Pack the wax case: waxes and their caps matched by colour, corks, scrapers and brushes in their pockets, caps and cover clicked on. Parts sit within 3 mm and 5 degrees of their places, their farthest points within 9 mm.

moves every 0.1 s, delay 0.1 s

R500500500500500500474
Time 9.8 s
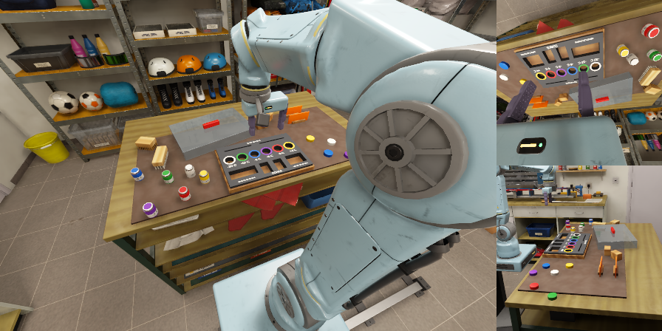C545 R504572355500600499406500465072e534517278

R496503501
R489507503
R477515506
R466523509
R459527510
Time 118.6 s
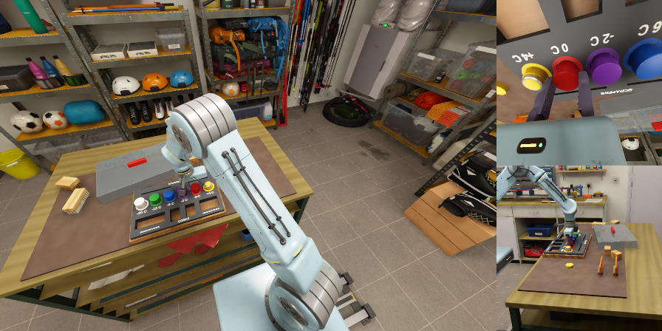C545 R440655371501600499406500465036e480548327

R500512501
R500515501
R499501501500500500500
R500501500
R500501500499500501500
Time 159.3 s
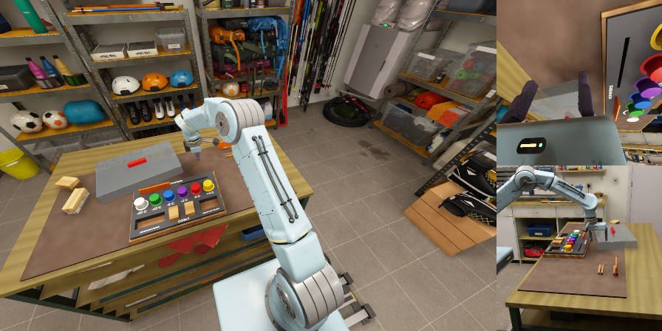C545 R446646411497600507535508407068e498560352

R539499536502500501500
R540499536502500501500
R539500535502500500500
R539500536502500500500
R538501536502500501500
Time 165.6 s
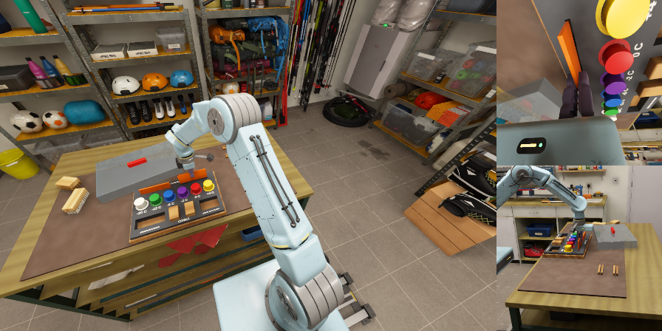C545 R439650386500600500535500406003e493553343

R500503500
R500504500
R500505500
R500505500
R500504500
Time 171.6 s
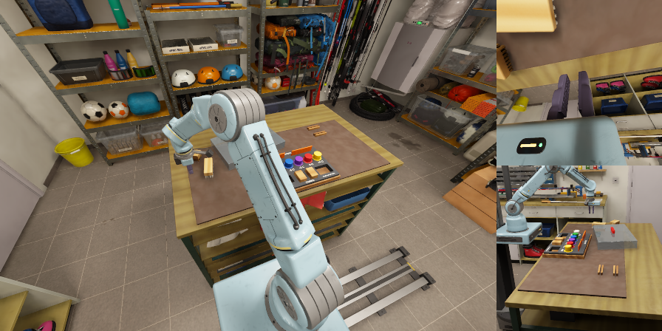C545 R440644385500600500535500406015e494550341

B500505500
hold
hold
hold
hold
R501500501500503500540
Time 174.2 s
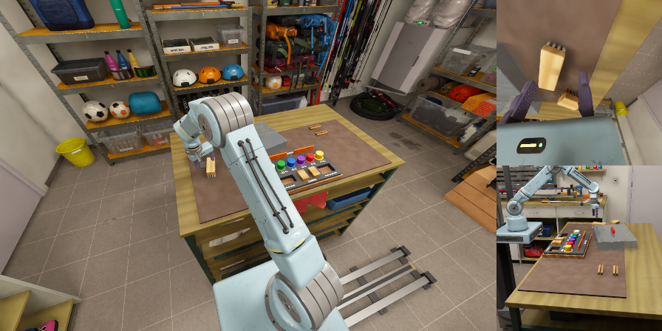C545 R446647395500600500423500437068e488553339

R503503505500517500500
R503503505500517500500
R503504505500518500500
R503505505500518500500
R502505505500516500500
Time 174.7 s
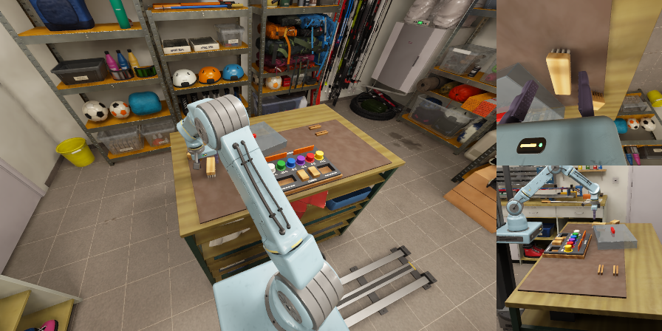C545 R447649398500600500406500466068e486554340

R502506504500513500500
R502507503500510500500
R501505502500506500500
R500503501
hold
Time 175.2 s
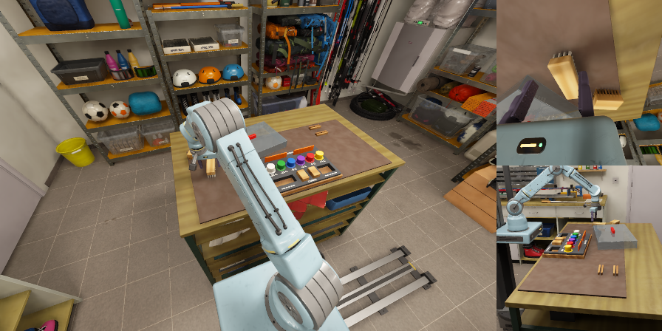C545 R448652399500600500401500485068e484556340

hold
hold
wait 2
R501502505500500500486
R501505512
R501509520
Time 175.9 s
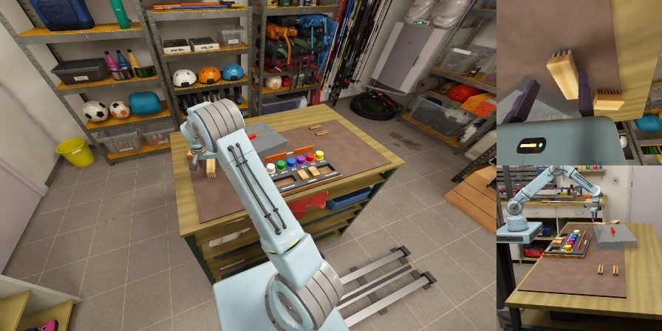C545 R448653402500600500401500485054e484558342

R502512522
R503514517
R503514509501501500500
R501510503
R500506501
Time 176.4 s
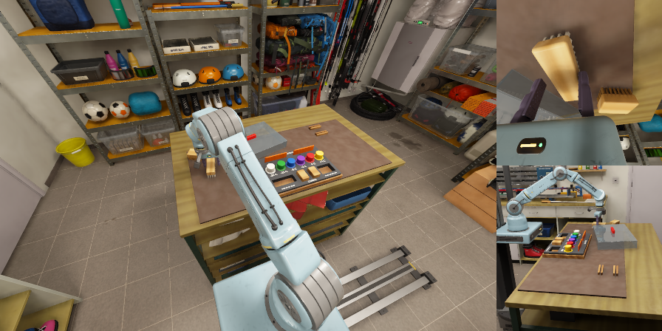C545 R449660409500600500401500486054e484565348

R500503500
hold
hold
R500500500500500500482
hold
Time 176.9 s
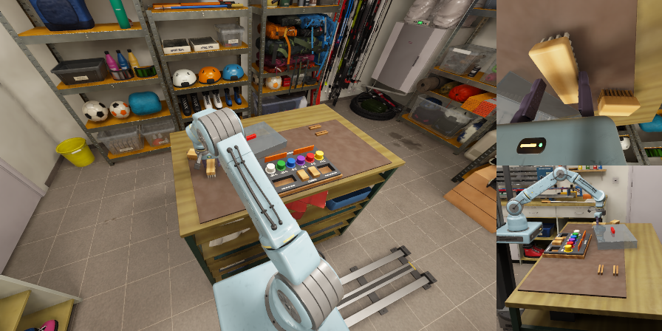C545 R449661409500600500401500486052e483566348

hold
hold
R500499500
R500492500
R502482499500500500496
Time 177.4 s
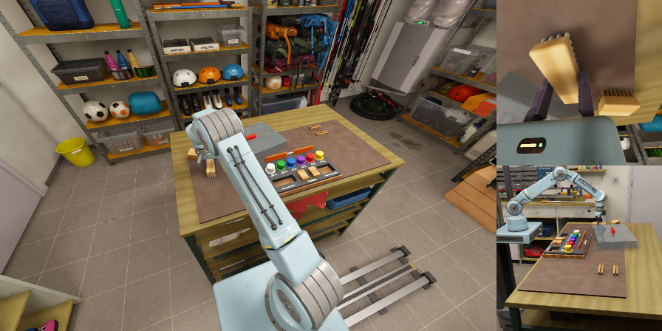C545 R449660409500600500401500486039e484565348

R509470498500504500500
R519462496500508500500
R530466494499513500500
R537476492499516500500
R541486492500518500500
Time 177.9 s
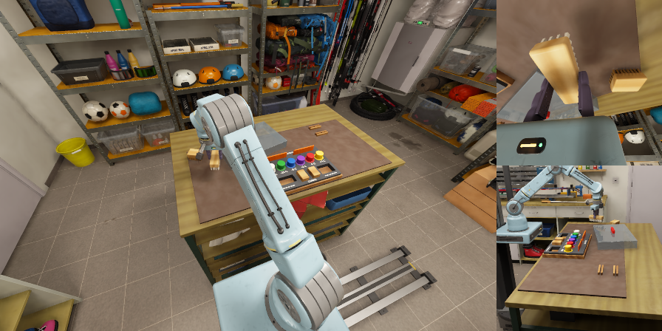C545 R461643407500600500400500504039e491552341

R542492492500518500500
R541497491500518500500
R541499492500518500500
R541500492500518500500
R541501492500517500500
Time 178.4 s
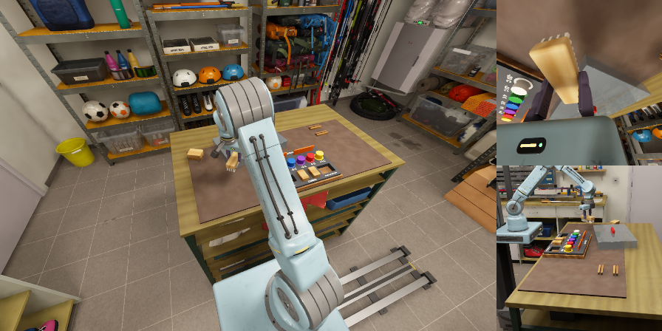C545 R484641402500600500407500538039e500543336

R541502491499518500500
R541501491499518500500
R541502492500517500500
R541502492500518500500
R541502492500518500500
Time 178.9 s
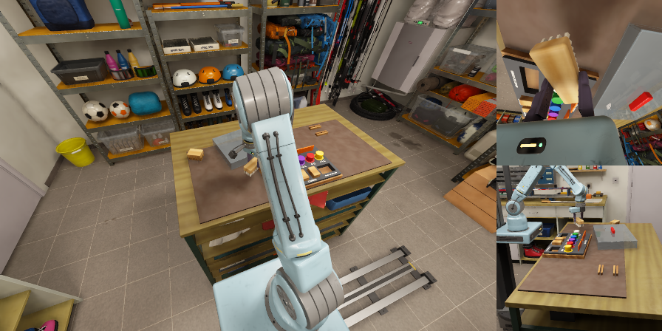C545 R507642398500600500426500567039e509538334

R540502492500517499500
R541503492500518500500
R541505492500518500500
R539508492499517500500
R536512493499516500500
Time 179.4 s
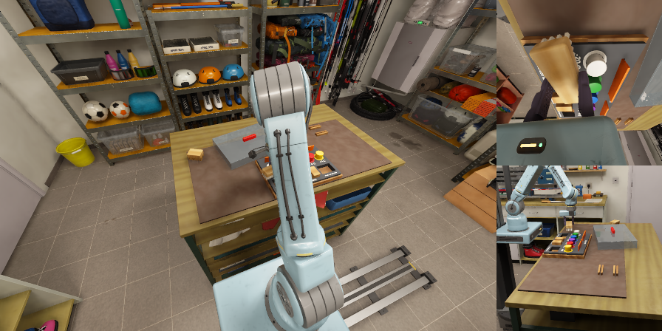C545 R530645393500600500452500588039e516537335

R529515494500512500500
R519514496500508500500
R509510498500504499500
R503506500
R500502500
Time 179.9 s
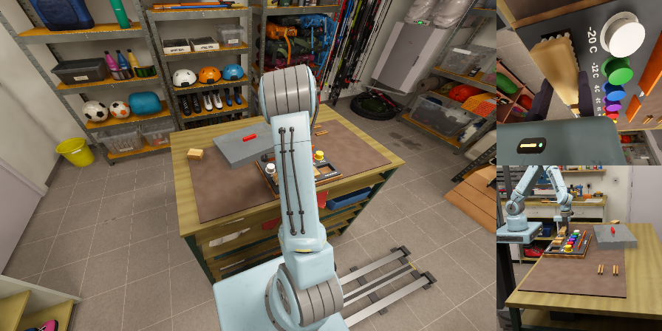C545 R539651392500600500465500594039e519539339

R500500500
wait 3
R500500500500501500500
R501502499
R501504499
R501504499500500499500
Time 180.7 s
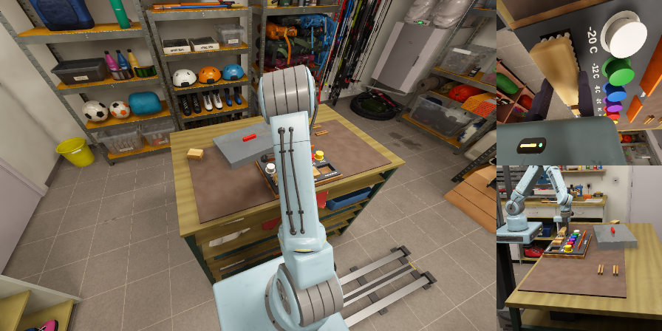C545 R539652391501600500466500594039e519540340

R500504500
R500505500
R500505500
R500505499
R500505500
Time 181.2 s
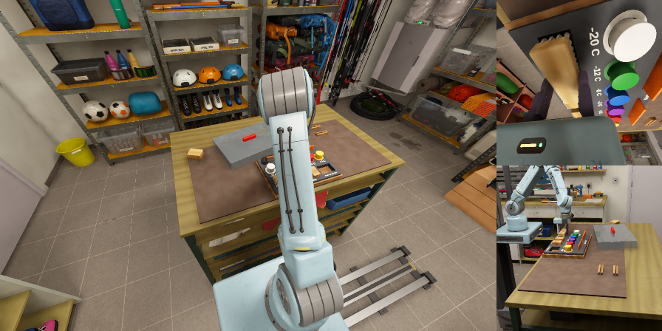C545 R539654391501600500465501594039e519541341

R500505500
R500505500
R500505500
R500505500
R500504500
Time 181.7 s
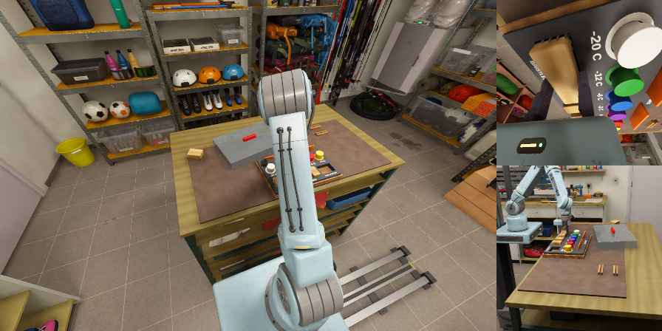C545 R539657391501600500465501594039e519543343

R500503500
hold
hold
R500501500501500500510
R500501500501500500508
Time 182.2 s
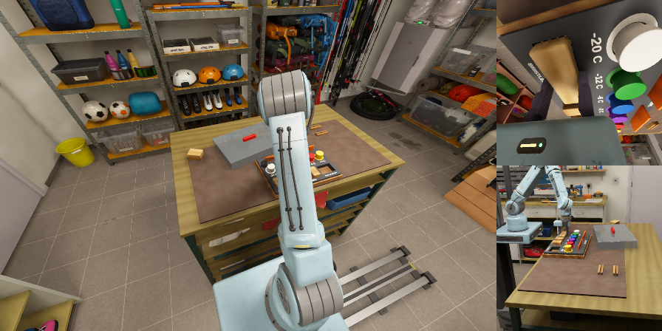C545 R539658391501600500465501594039e519543344

R500501500500500500500
hold
R500495500
R499488501
R492480505500501501525
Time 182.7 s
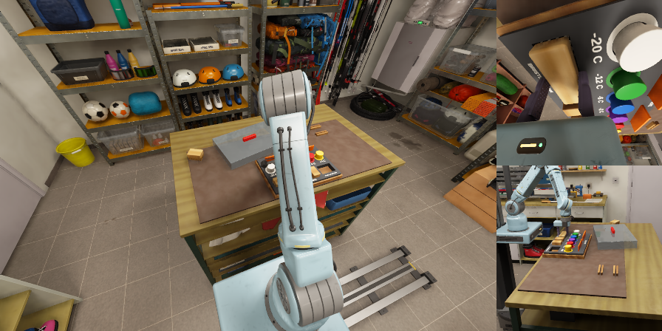C545 R539657391501600500465500594047e519542342

R480475510499503503500
R468477515498504504500
R458485519498505505500
R453492521499506507500
R451495522499506507500
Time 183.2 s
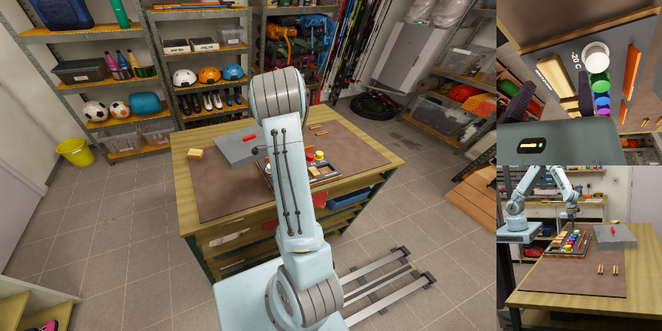C545 R524647399494600498472501596072e512541340

R451497523498506507500
R450498523499506507500
R450499523499507507500
R450499522499506508500
R451499523499506508500
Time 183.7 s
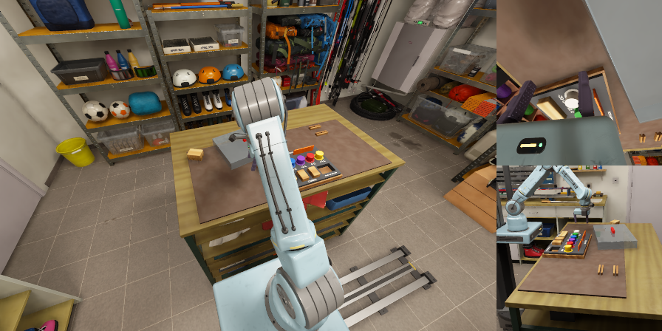C545 R496645411481598496485501599072e503549345

R452498523500506507500
R450498523500506507500
R450498523500506507500
R452498523500507507500
R451498523501507508500
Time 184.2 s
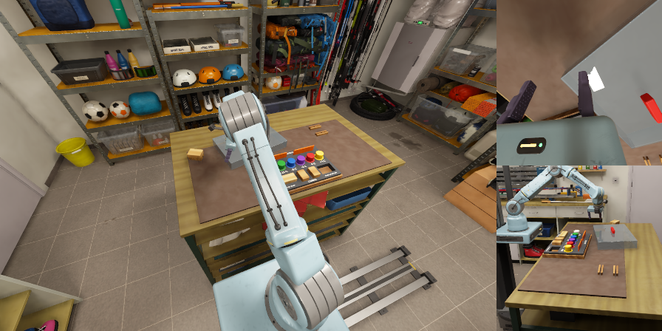C545 R468644423468595498496501600072e494561351

R452499523501506508500
R451500524501506507500
R451501523501506507500
R452503523501506507500
R462506519501505506500
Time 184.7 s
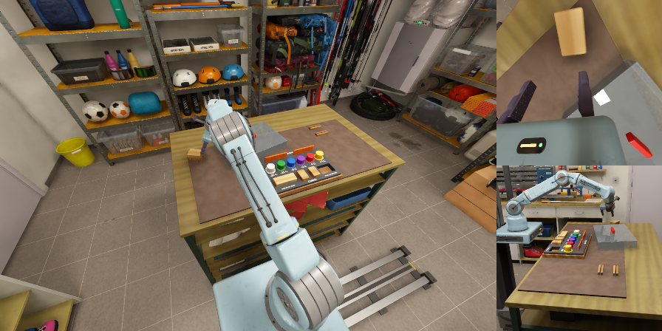C545 R441644436456590503509501600072e487580359

R471509515501504505500
R483508510502503503500
R493506506
R498502502501500501500
hold
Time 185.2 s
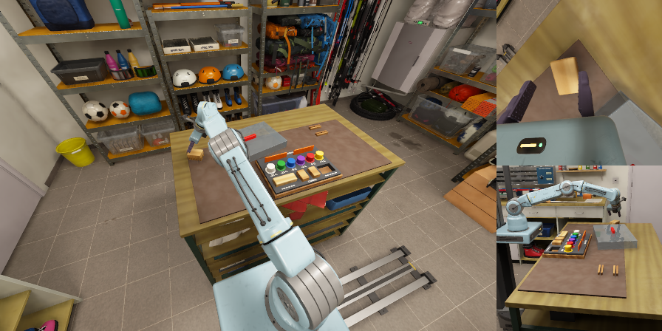C545 R430648441451587507514500599072e485591362

hold
hold
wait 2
R503506499500500500492
R506512497
R507517496
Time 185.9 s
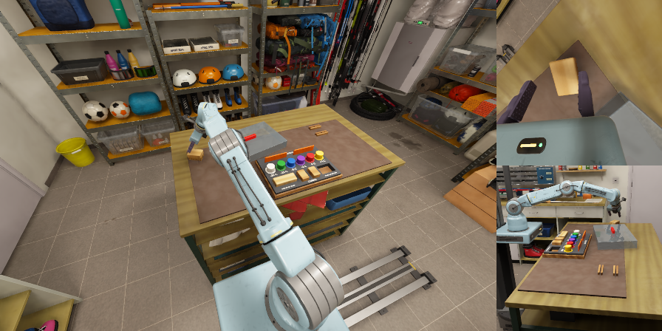C545 R431650441450587507514500599064e485589362

R506520495
R501521496
R496516498
R495511499
R497506500
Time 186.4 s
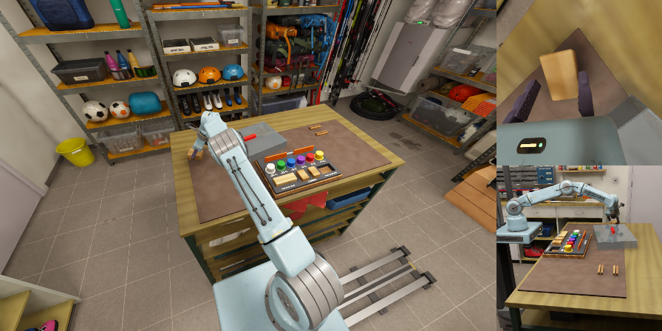C545 R432659439450587507514500599064e484591362

hold
R499500500
R499500500500500500482
hold
hold
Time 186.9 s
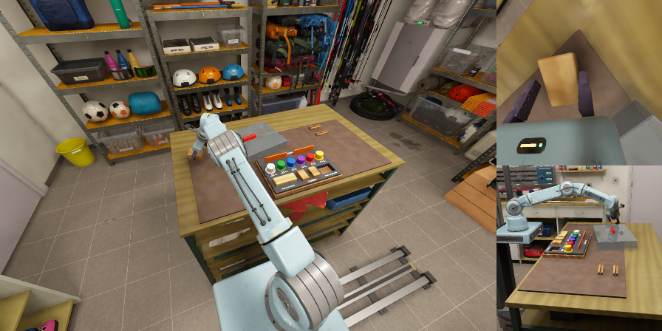C545 R431660439450587507514500599060e484591362

hold
R501499500
R501491500
R502481500500500500496
R510468498500499500500
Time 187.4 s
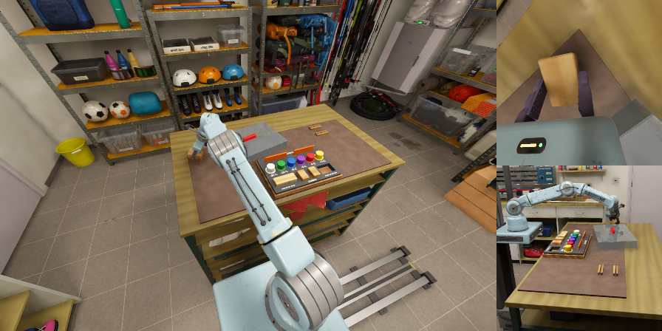C545 R431658439450587507514500599049e484589361

R520461496499498500500
R534465494500497500500
R544476492500496500500
R549485491499496500500
R553492491499496499500
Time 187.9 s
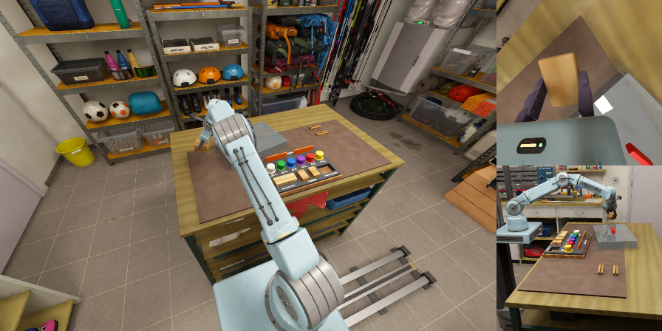C545 R448641436450586505509500600049e495570358

R553498491500495499500
R553501490500495500500
R554502490499495500500e525486499
R554502491499495500500
R552501491500495500500
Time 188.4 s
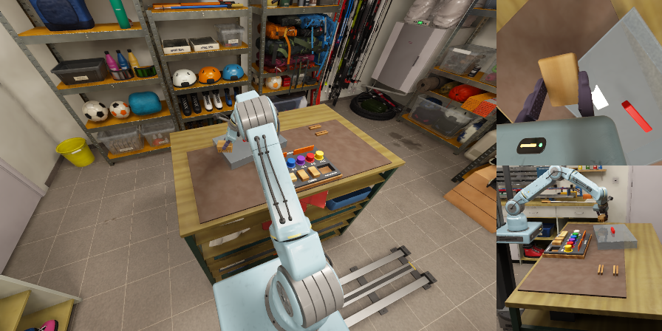C545 R477640431450587500500500600049e509560357

R553501491500495500500
R553501491500495500500
R552502491499496500500
R553501491499496499500
R553501490500495499500
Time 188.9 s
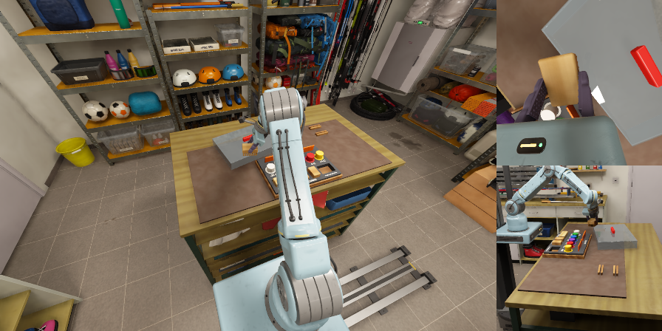C545 R506641426450586495491500600049e525556357

R553501490500495500500
R552501491499495500500
R552501491499495500500
R553501491500496500500
R553501491500496500500
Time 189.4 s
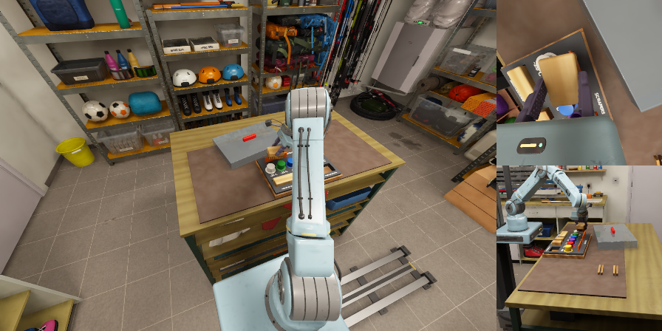C545 R535641421451586490481500598049e541556357

R553501491500495499500
R553501491500495499500
R552501490500495500500
R553503490500495500500
R551505491500496500500
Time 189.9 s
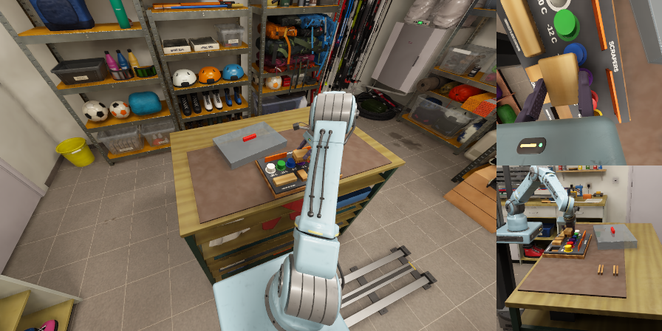C545 R565642416452587486472500596049e558561357

R549508492499496500500
R546512492499496500500
R535515494500497500500
R523515496500498500500
R512511498
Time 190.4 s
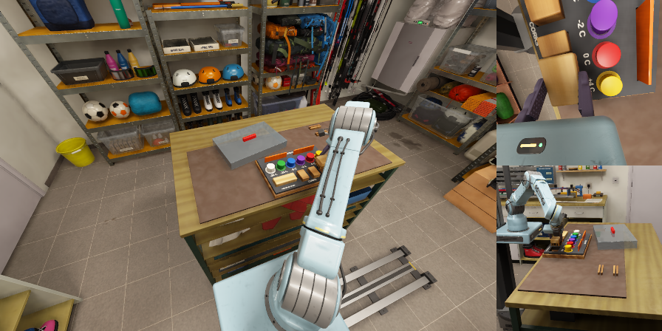C545 R588648412452586482466500594049e571570359

R505506500
R501502500
hold
hold
hold
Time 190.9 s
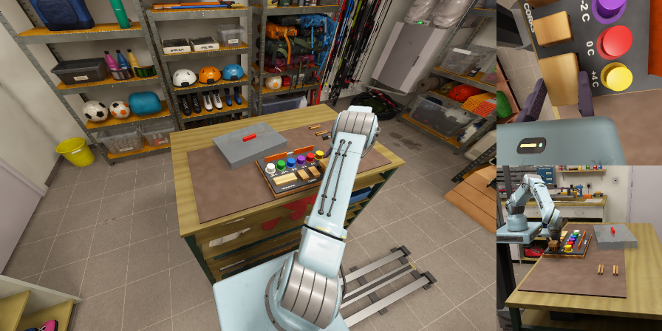C545 R591650412453586482465501594049e572572359

hold
R500501500
R499502500
R499503499
R500504499500499500500
R501505500
R500506500
